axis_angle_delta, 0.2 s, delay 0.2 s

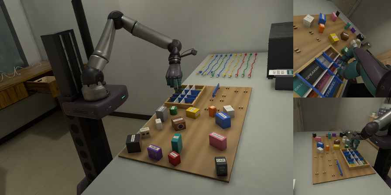R 446 189 856, 4 -4 -100, 22 -97 5, 13, tips 15 33 124, 23 61 125, 6 61 126, -9 39 63, -21 39 59. Base. Camera 861 -785 1300, -49 77 -40, 87 47 -17

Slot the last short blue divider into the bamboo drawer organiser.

position: 7.3 4.7 0.9; rotation: 0.02 0.04 1.00 36.5; gripper: 1.3; thumb: 0.0 0.0 -0.1; index: 0.0 -0.1 0.0; middle: 0.0 0.1 -0.1; ring: -0.1 0.0 0.2; little: 0.0 0.0 0.0
